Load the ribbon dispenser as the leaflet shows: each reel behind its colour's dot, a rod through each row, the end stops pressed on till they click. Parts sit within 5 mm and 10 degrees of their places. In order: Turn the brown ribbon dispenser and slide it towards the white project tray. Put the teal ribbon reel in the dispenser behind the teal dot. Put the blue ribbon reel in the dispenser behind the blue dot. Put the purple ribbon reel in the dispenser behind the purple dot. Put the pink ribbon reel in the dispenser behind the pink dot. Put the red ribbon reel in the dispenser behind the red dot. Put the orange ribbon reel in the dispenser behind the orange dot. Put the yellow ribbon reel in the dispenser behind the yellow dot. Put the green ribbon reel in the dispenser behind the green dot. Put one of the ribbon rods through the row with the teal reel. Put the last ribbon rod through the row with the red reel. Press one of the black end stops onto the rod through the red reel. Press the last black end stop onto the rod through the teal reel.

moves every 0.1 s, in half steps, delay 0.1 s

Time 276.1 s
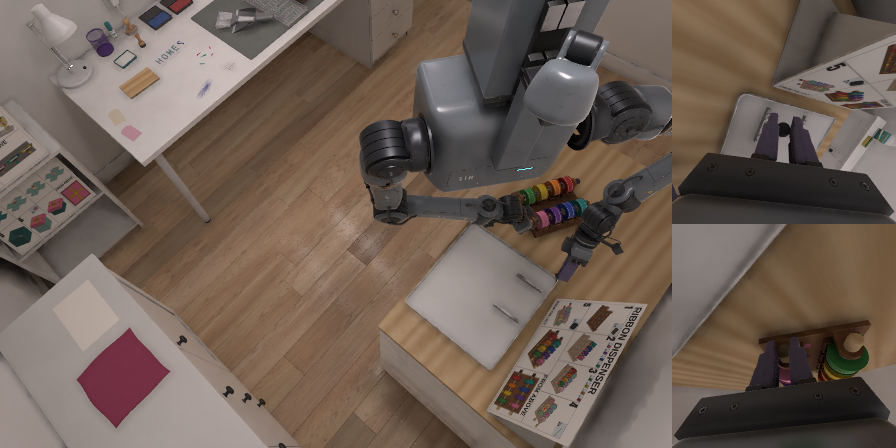C564 R624860420550585515472500596018e509792409 L638843370472584453465446424019e708730419

L566498581515486531500
L564498585517486533500
L564500585518486531500
L565500588519486529500
L562500588519486529500
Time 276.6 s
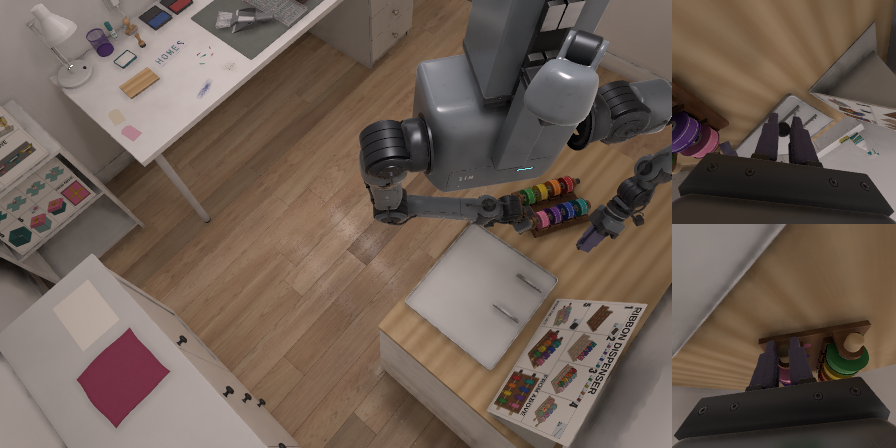C564 R624860420550585515472500596018e509792409 L657842393454579460493452412019e711714424

L562500588519488529500
L563502587520488528500
L563500587523488527500
L561500585523488527500
L560508584524490525500
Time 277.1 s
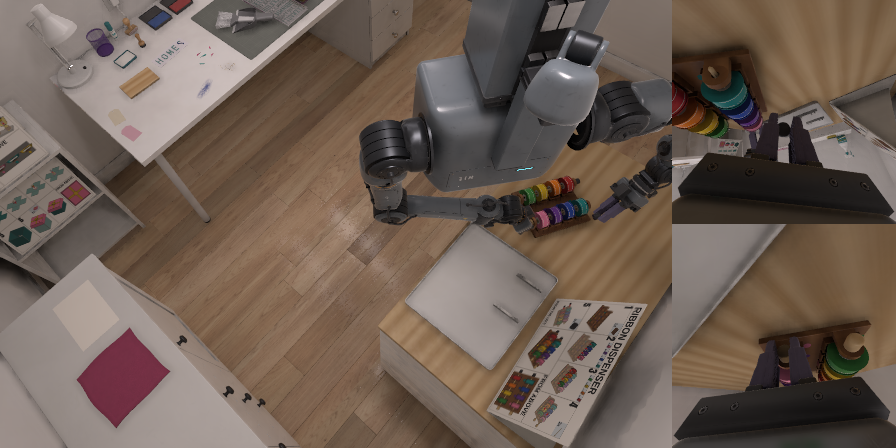C564 R624860420550585515472500596018e509792409 L674842418438572468516472405019e711714425

L552516577522490524500
L539532561520492520500
L525546545516494515500
L513548528511496509500
L503542517507498504500e467566524
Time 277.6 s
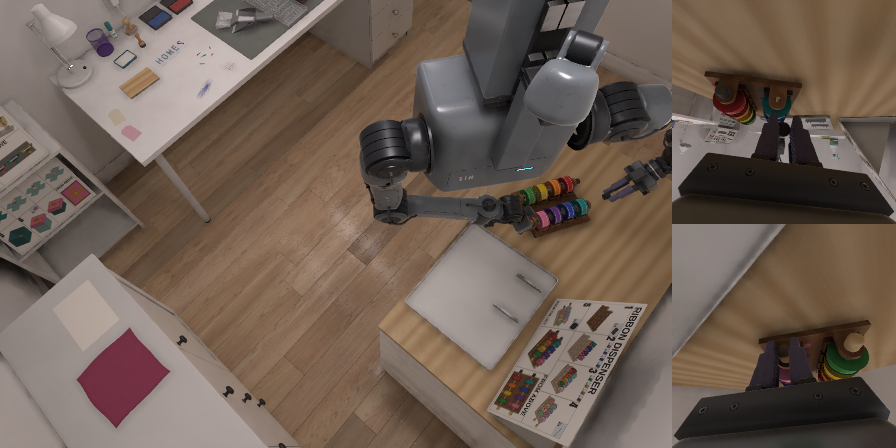C564 R624860420550585515472500596018e509792409 L687848437426563476527496404019e706734430

L501528506503498502500
L499514502502498501500
hold
L501502498
hold
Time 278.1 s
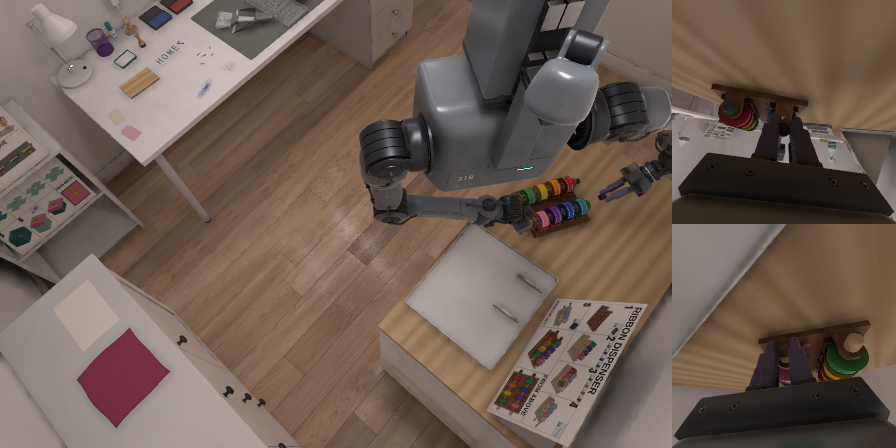C564 R624860421550585515472500596018e509791409 L688854439424561478528500404019e700744434

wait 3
L498502499
L497508498
L491518496
L486526496
R503500499 L482526495
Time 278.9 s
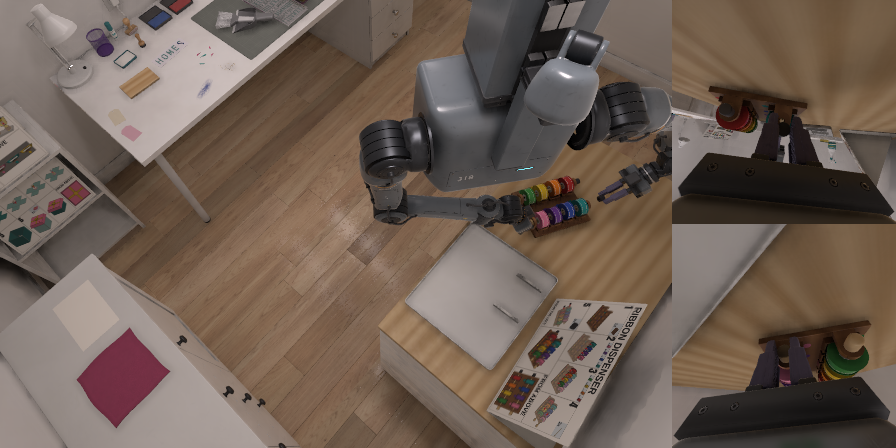C564 R624860421550585515472500596018e509791409 L687856439424561478528500404019e699746434

L478520493
L478510493
L480502494
R504500501 L482500495
L484500495
